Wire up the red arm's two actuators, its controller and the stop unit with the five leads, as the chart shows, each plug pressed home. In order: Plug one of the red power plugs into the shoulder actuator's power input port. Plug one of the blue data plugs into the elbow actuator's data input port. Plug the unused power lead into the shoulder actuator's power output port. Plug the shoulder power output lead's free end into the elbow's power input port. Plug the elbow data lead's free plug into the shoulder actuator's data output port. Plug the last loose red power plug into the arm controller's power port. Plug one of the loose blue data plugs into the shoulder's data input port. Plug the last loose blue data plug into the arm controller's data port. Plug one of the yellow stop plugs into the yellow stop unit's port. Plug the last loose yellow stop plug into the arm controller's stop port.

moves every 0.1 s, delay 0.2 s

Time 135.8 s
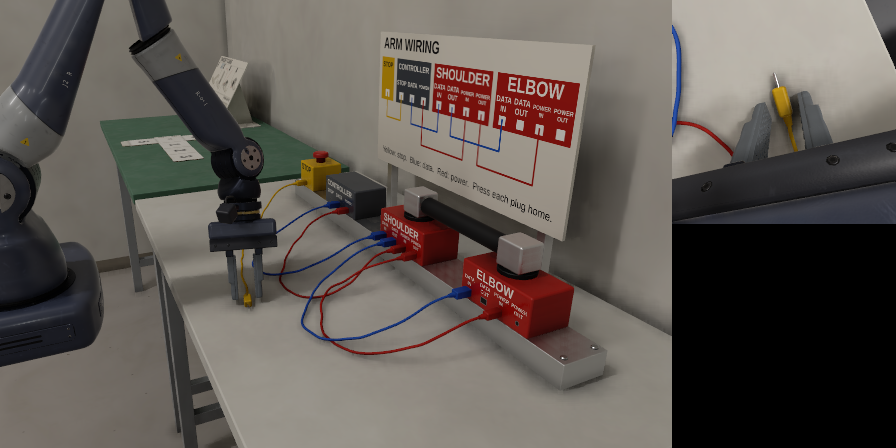C521 R462617462506595469402500480029e424485466

hold
R500499500500500500471
hold
hold
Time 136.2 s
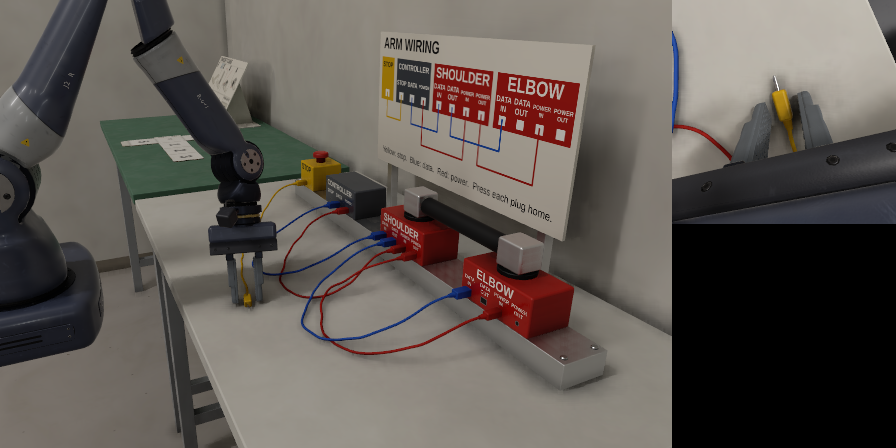C521 R462617462506595469402500480026e424485466

hold
hold
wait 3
R500493502
R500485505500499500500
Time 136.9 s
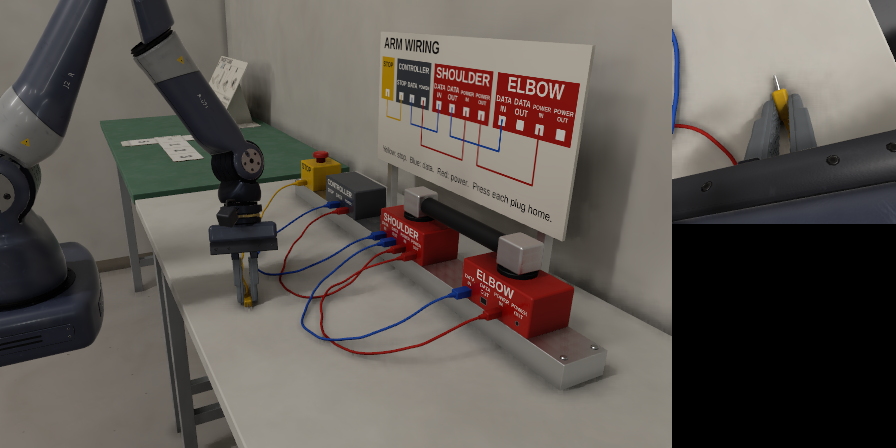C521 R462617462506595469402500480012e424485466

R501472512500494499500
R503463520500488500500
R505464532500481500500
R507472545500475500500
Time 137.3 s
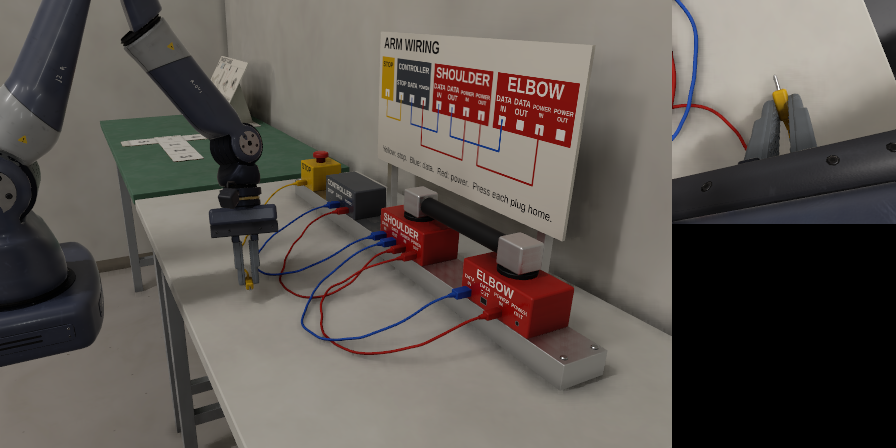C521 R463606468510595470404500471012e415479466

R508481553500472500500
R509488556500469501500
R509493557501467501500
R509496557501467500500
